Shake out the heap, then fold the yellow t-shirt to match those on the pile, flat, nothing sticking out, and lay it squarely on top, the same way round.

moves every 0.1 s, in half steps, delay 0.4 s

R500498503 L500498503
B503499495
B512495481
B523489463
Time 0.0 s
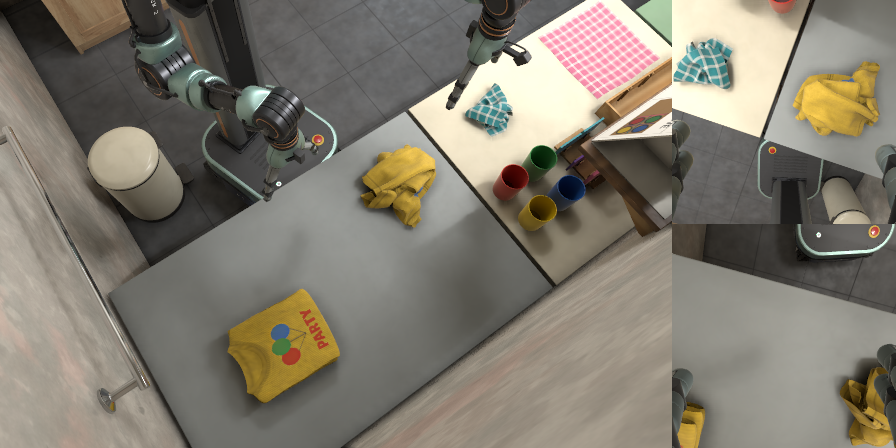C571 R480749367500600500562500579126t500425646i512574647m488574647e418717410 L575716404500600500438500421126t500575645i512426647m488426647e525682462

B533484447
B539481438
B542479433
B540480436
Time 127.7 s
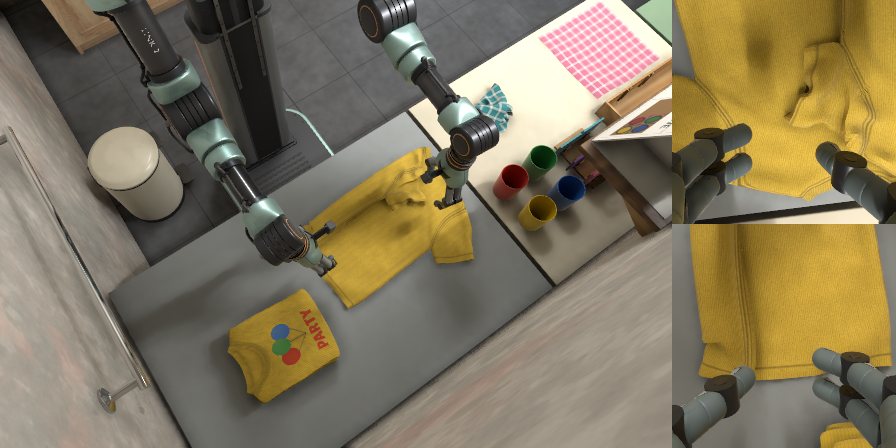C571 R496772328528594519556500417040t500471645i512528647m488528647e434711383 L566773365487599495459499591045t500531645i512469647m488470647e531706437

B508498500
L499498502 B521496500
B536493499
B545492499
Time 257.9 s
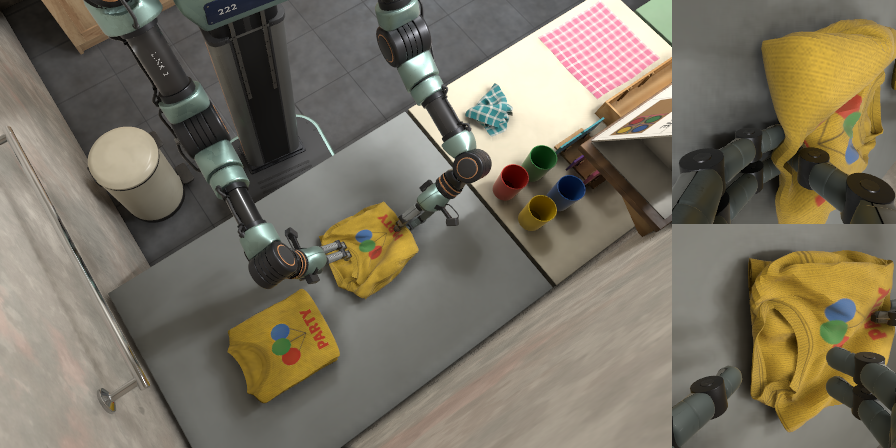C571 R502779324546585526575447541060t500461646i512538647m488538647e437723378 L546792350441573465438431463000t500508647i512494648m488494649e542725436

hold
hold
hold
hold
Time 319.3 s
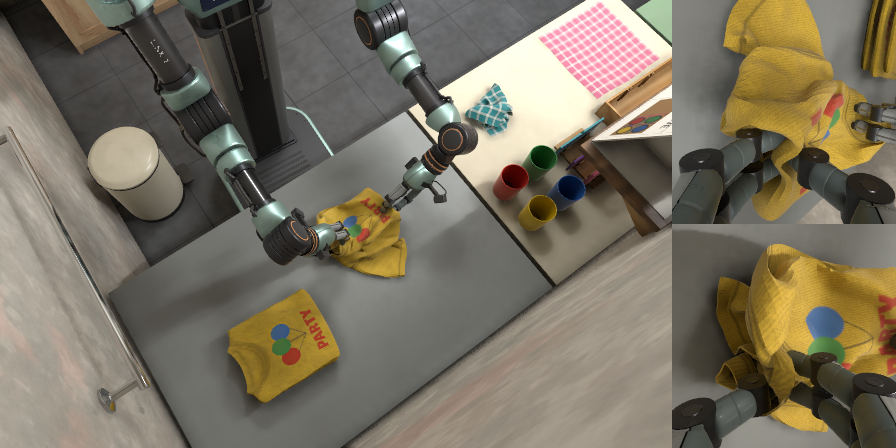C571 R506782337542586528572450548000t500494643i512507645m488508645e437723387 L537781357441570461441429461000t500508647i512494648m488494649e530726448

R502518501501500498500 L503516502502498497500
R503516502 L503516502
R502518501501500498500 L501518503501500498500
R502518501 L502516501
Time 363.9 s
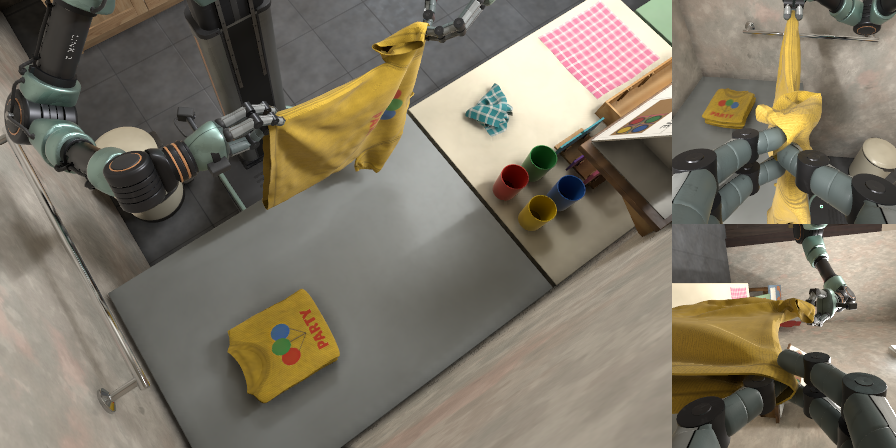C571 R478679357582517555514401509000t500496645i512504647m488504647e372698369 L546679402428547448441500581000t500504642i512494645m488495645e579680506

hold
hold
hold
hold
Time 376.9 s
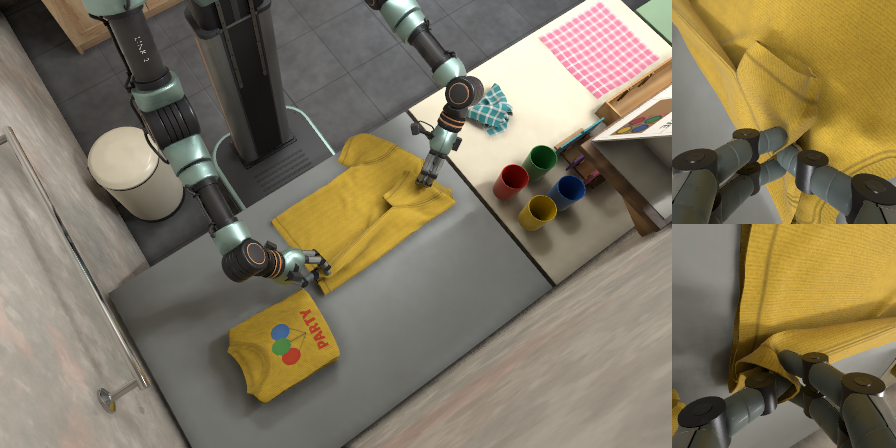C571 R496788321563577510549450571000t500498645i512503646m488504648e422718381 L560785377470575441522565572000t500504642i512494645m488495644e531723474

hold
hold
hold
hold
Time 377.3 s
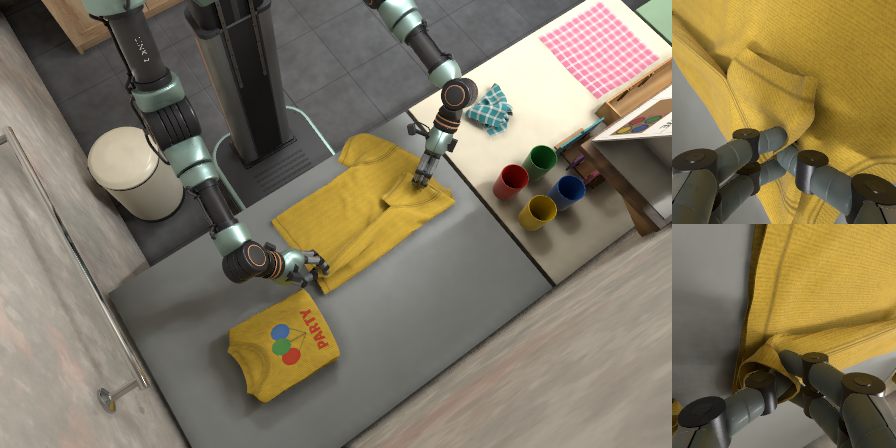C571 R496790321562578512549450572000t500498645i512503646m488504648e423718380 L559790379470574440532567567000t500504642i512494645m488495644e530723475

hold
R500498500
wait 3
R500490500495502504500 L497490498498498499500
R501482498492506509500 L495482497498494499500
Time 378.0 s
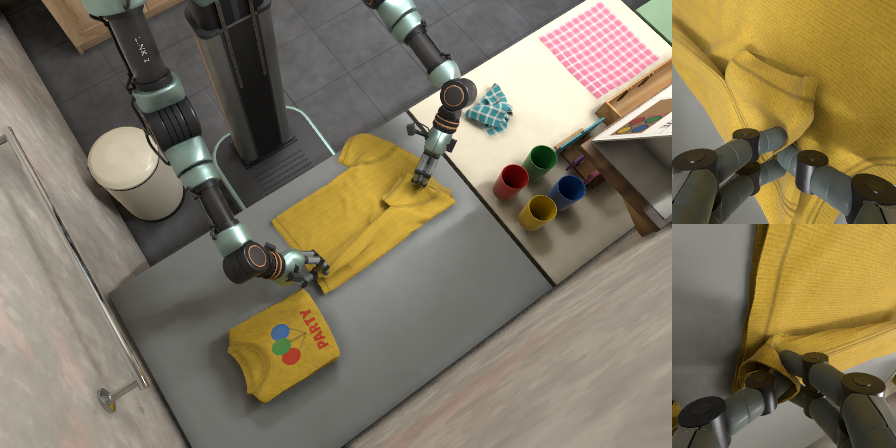C571 R496790321562578512549450572000t500498645i512503646m488504648e423717379 L559790379470574440532567567000t500504642i512494645m488495644e530723475

R503478499490506512500 L495480497500492500500
R502478497490506515500 L496482495500492500500
R503484495490506515500 L496488495500492500500
R504490493491508513500 L496492492500492500500
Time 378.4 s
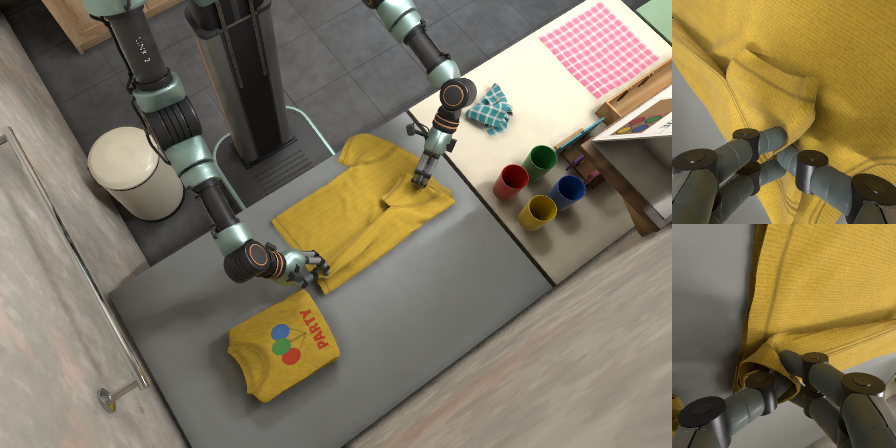C571 R496789320561579510550452572000t500498644i512503646m488504648e423718380 L559789378471574439532567567000t500504642i512494645m488495644e530723475

R504494493492506512500t500522486 L496496492500492500500
R507494490492506512500 L496498492500492500500
R508496488492504512500 L496500492500492500500
R509496487492504512500 L495500489498492499500
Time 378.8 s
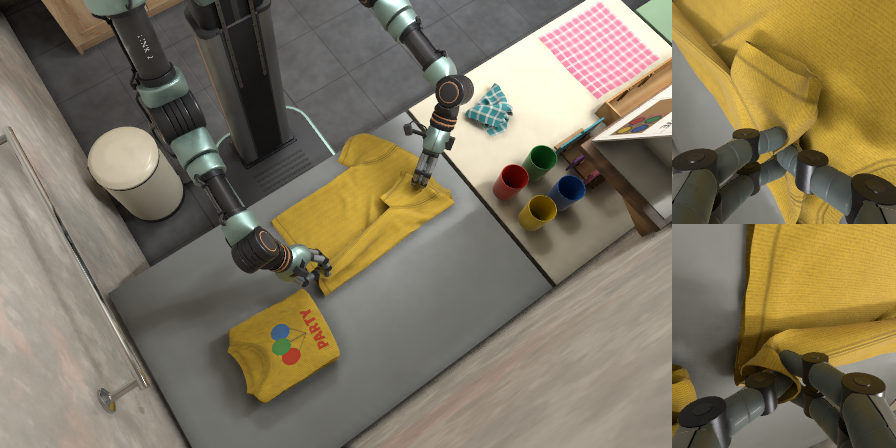C571 R497786319553585502558463573000t500498644i512503646m488504648e425719384 L558786377475574438528567569000t500504642i512494645m488495644e527724476

R509496489493504510500 L496502492498492499500
R507496493493506510500 L496504495500492500500
R502500497493504510500 L497506498500494500500
R501504498495504508500 L497508498500494500500
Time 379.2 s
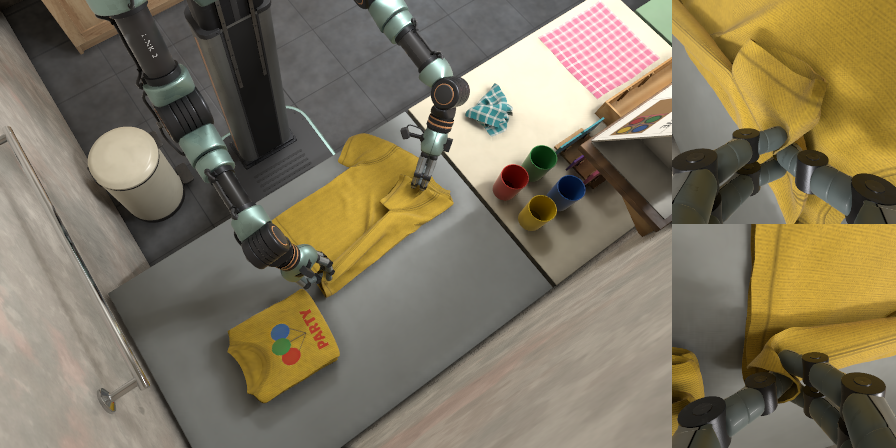C571 R498786317545589495563471572000t500498644i512503646m488504648e428719385 L558786375479574437524567571000t500504642i512494645m488495644e525724476

R500510500493504507500 L497514501500494500500
R499512502493504507500 L497516501
R499510504 L499512502500498500500
R501502503
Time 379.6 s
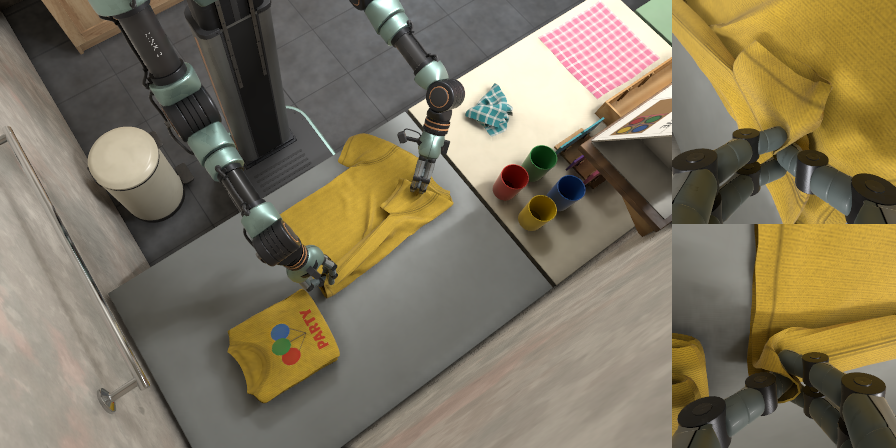C571 R499786315539592490567479571000t500498644i512503647m488504648e432718386 L557788374482574435520567571000t500504642i512494645m488495644e523724475

L499498502
hold
hold
R502488494503496495500 L509478494504494508500
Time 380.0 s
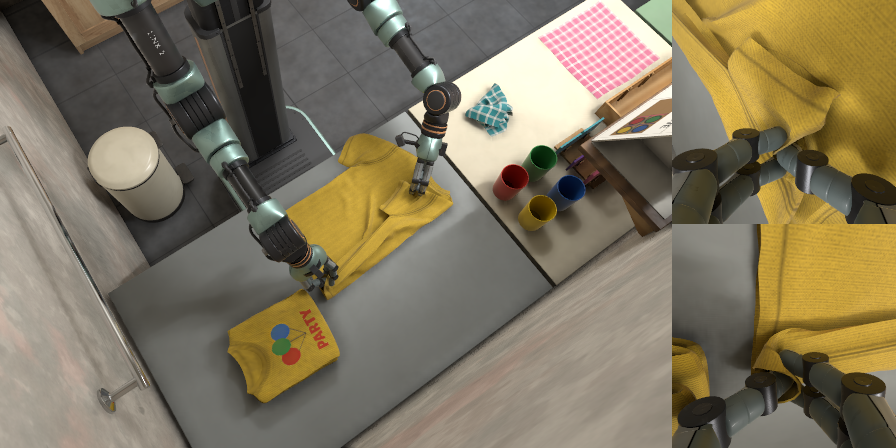C571 R499788315535593486570484570000t500498644i512503647m488504648e434718387 L557790374483574435518567572000t500504642i512494645m488495644e523724474

R507476486505494492500 L520460484511488517500
R511472479505492489500 L527452477515484522500
R513476480505492489500 L525458476513484523500
R511484483507492490500 L525464476513486523500
R513486484505492489500 L527470477512486522500
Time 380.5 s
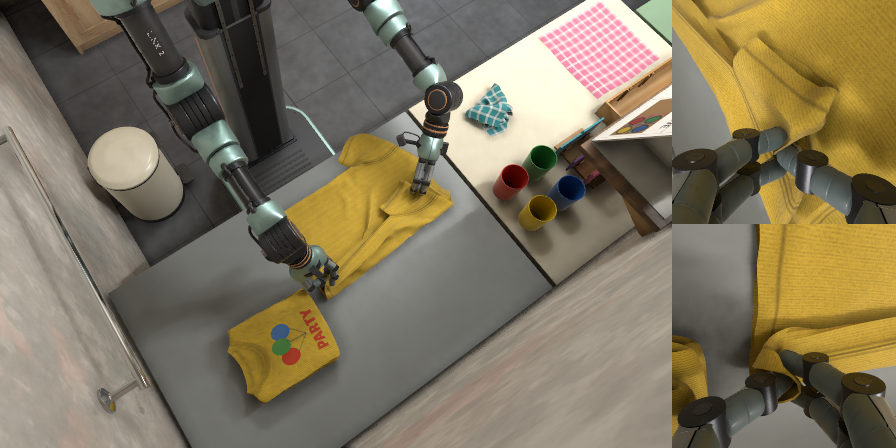C571 R500787314537592488568482571000t500498644i512503647m488504648e434718386 L558788373482575436514566574000t500504642i512494645m488496644e523724474

R514492483504492491500 L529476474510484521500
R514496478501494491500 L532480469507484519500
R517496478500496493500 L539482463506484516500
R517498478500496493500 L540486461506484516500
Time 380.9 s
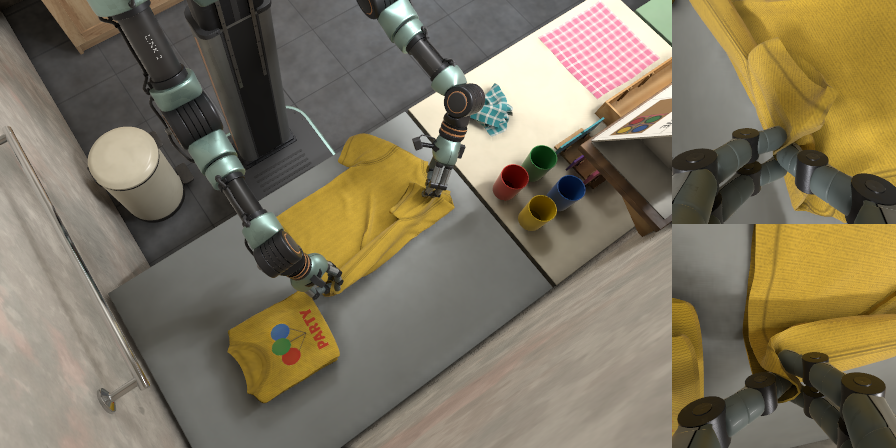C571 R503783310544589494563474573000t500498644i512503647m488504648e434715380 L563780368477578442495559581000t500504642i512494645m488496644e530722467

R517498478499496494500 L536488464505482515500
R516498479499496494500 L535488465505482515500
R512496486500496493500 L526490474506484516500
R505496492500496493500 L518492483505484515500
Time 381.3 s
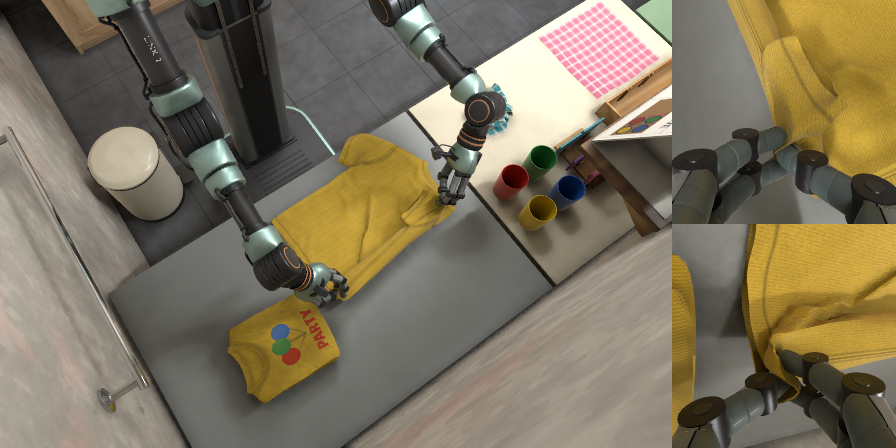C571 R507782306550587497558469575000t500498644i512503646m488504648e436711373 L571777361473578443479553582000t500504642i512494645m488496644e538718458

R499496497499494494500 L508496496503490509500
R499496502498490499500
R495498508496488502500 L495496508497504493500
R492498512493486503500 L487498513496510488500
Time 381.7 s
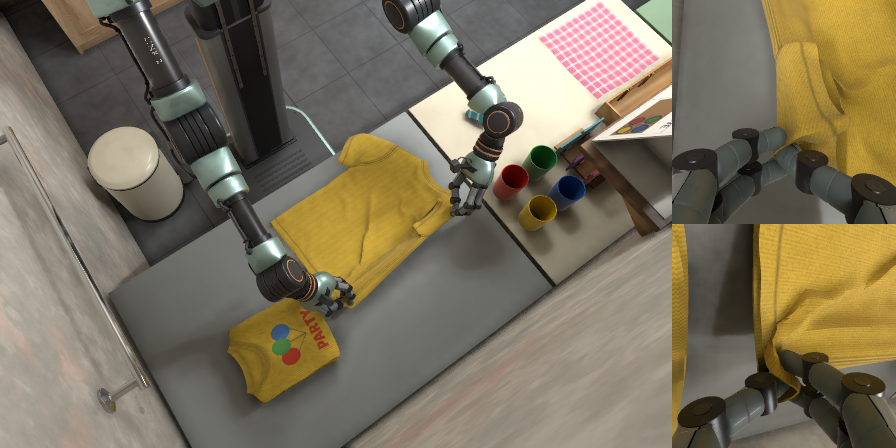C571 R510782302554584499554466577000t500498644i512503646m488504648e439706367 L577775354471577443463546581000t500504642i512494645m488496644e545712449

R485498519492484504500 L479500522495512485500
R481498526492484504500 L471500529494514487500
R477500531492484504500 L467504536494514487500
R475502534492484504500 L466504537493514486500
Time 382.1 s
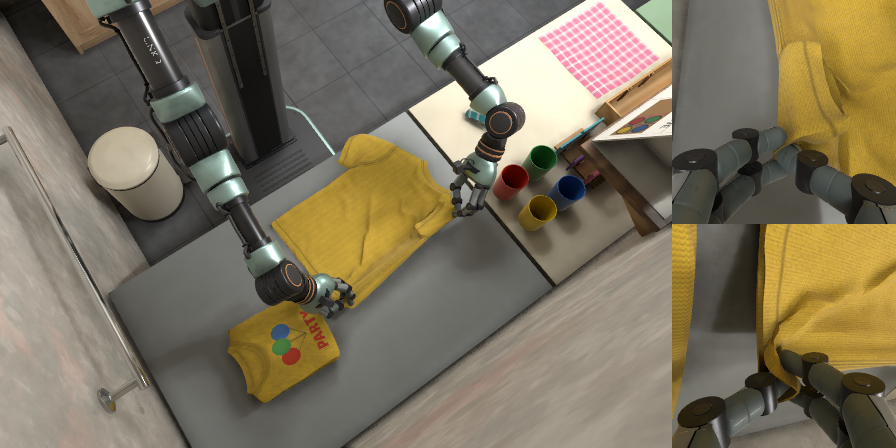C571 R510782302554584501549468581000t500498644i512503646m488504648e440704365 L577775354471577442462546580000t500504642i512494645m488496644e546711448

R477502531491484506500 L464504536493512486500
R480504527494484506500 L465504535494512487500
R483504522492484504500 L470508531494514484500
R482506520492484504500 L472514527492516483500
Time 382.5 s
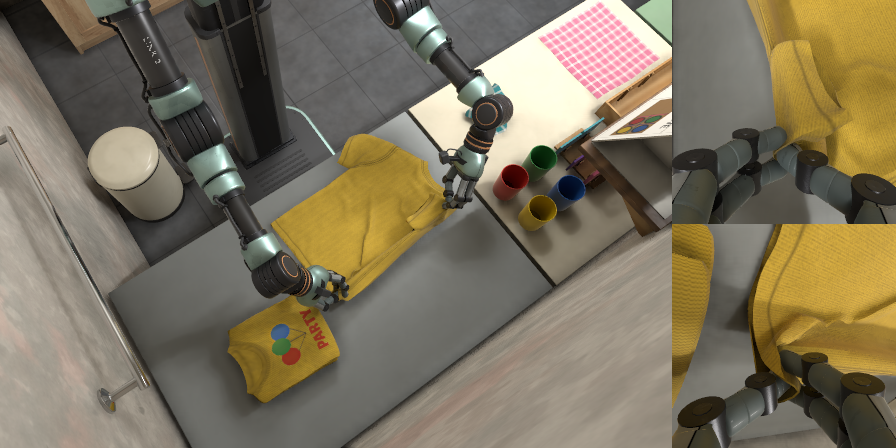C571 R506783307551586502540474588000t500498644i512502646m488504648e436709370 L572776360473577442475552581000t500504642i512494645m488496644e540716455

R485508519491482503500 L472518527493516481500
R485510519492482502500 L472520527493514481500
R486510517492482502500 L475520524490514482500
R487510513493484503500 L479524522490514482500
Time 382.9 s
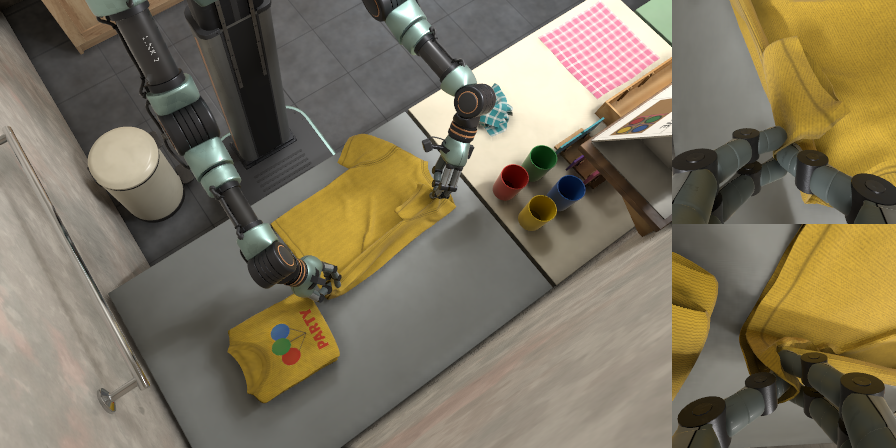C571 R502784312548588503531480593000t500498644i512502646m488504648e433713375 L566778366477577441488558581000t500504642i512494645m488496644e534721464

R490510512493486503500 L483522518493512486500
R492510512493488503500 L486522515495508489500
R493510510494490501500 L488520511496504492500
R493510507496492499500 L489522510496504492500
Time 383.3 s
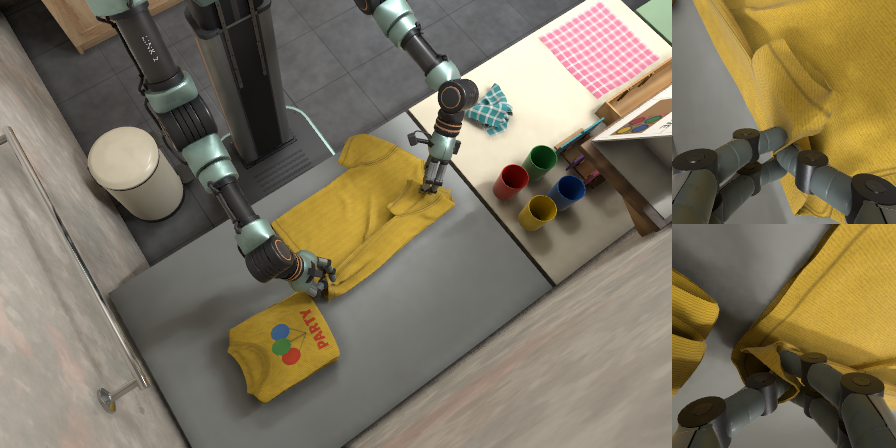C571 R499786315546589504519486597000t500498644i512502646m488504648e431715378 L561782371480576439505563577000t500504642i512494645m488496644e527723471

R494510506496492499500 L493520507494504494500
R494508506494492501500 L494518506494504494500
R498504503 L497512505496504495500
hold
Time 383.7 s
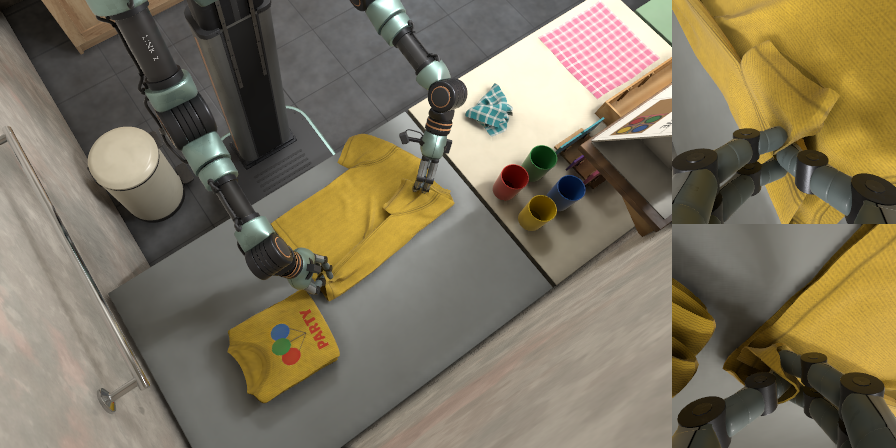C571 R498789317545589504512490599000t500498644i512502646m488504648e431716380 L558787374483575437513566574000t500504642i512494645m488496644e524724474

R499498502500498500500
R499498502
hold
hold
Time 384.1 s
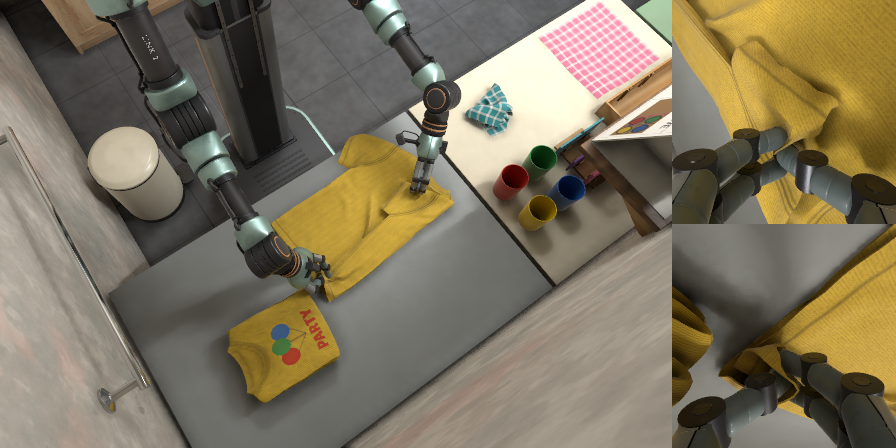C571 R497791318544590503508492599000t500498644i512502646m488504648e430717381 L557790375484574435518567572000t500504642i512494645m488496644e523724475

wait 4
Rt500520487i500483490m500480488 Lt500485491i500514493m500512494
Rt500512493i500490495m500487493 L499496502t500493496i500507496m500505497
R496496502t500494499i500506499m500504497 L499492504t500507502i500495500m500493501
R493494503t500484501i500515500m500512499 L500490507t500514503i500489501m500487502
R490490501t500483502i500515500m500514499 L501492510t500516504i500489502m500486503
R488488500t500487501i500511500 L501492513t500510503m500491502
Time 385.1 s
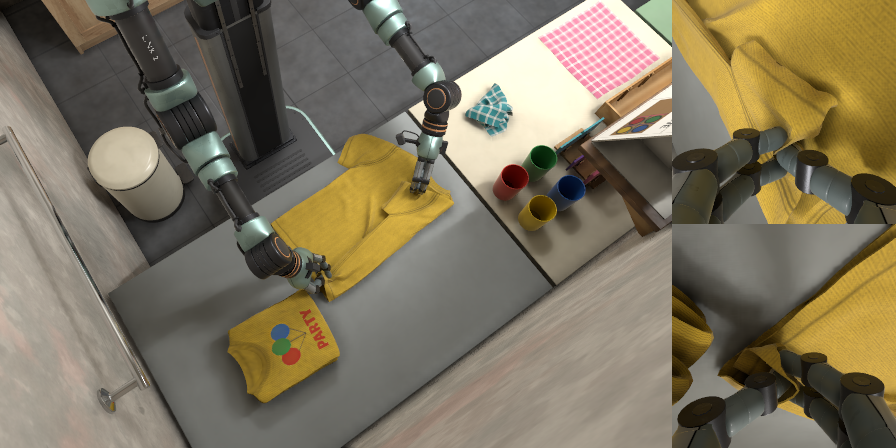C571 R497791318544590504507492599000t500498644i512502646m488504648e431716380 L557790375484574435518567572000t500504642i512494645m488496644e523724475

R488486497t500495501i500504501m500505501 L503494514t500503501i500497501m500497501
R487486494t500499500m500501500 L503494517
R487484494t500501500m500499500 L505492518
R486482496i500499500 L504490519
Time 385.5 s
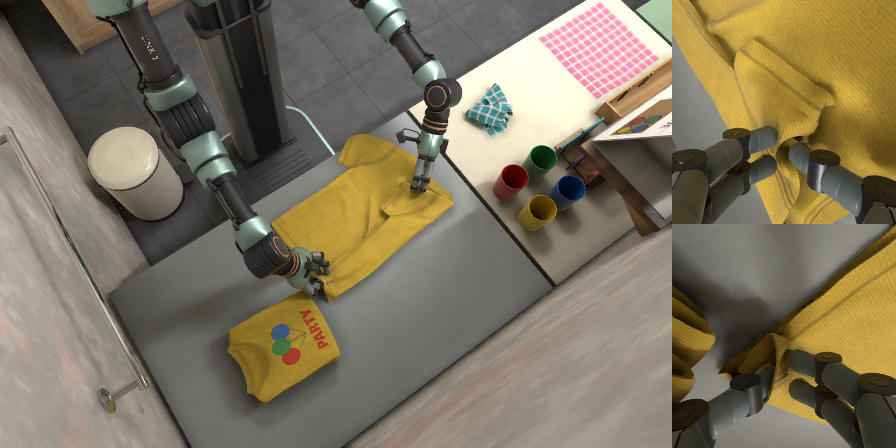C571 R497790318544590504507492599011t500486645i512513646m488513646e430717381 L558789376484574435518567572012t500515645i512486646m488486646e523724477

R487482498t500501500 L502490518
R490480501500502500500t500496500i500505500m500504500 L501488517t500504500i500496500m500497500
R491476503504512501500t500493500i500507500m500507500 L500484519506502502500t500508500i500492500m500493500
R491470506508522503500i500507500 L500480519511502502500t500507500i500493500
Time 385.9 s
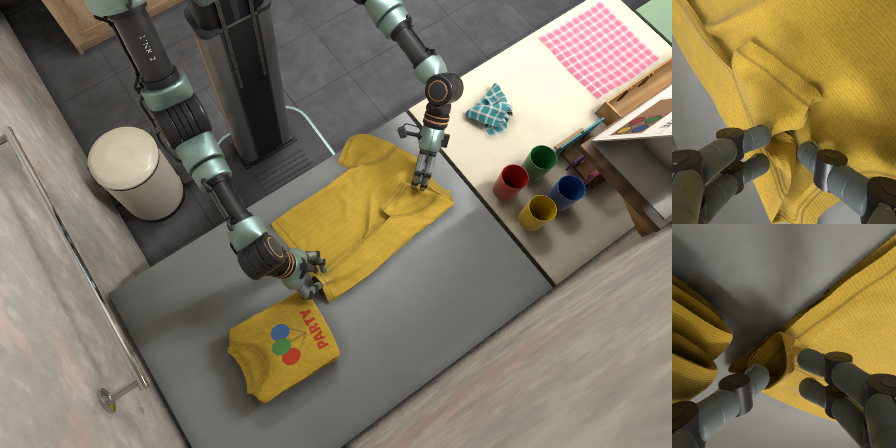C571 R494787316544590504507492599020t500481645i512518647m488518646e428717381 L558788379484574435518567572019t500518646i512483647m488483647e523724480

R489466510509528504500 L500472519512502503500
R490468512509530504500 L497470519512502503500
R491472513508530505500 L495468518512504503500
R490480515508528505500 L496472517511504502500
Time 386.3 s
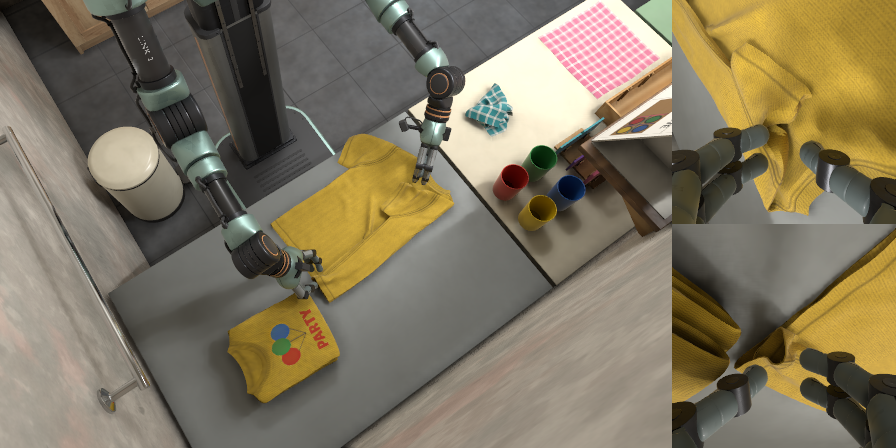C571 R492783316544590503510491599025t500478645i512521647m488520646e425718381 L559786382483575436518566573025t500522646i512480647m488480647e524724483

R493488510505518503500 L498482511506502502500
hold
hold
hold
